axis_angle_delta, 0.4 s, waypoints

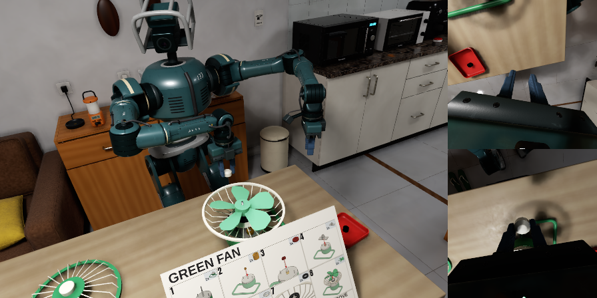R 394 -32 144, 0 1 -100, 20 98 1, 30. L 543 229 195, 0 0 -100, -77 63 0, 28. Base. Camera 1110 -497 759, -72 46 -52, 58 81 -9

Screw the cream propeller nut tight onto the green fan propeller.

right position: 12.8 -5.3 6.8; rotation: 0.00 0.00 1.00 22.1; gripper: 0.0
left position: 0.0 0.0 0.0
base: 0.0 0.0 0.0
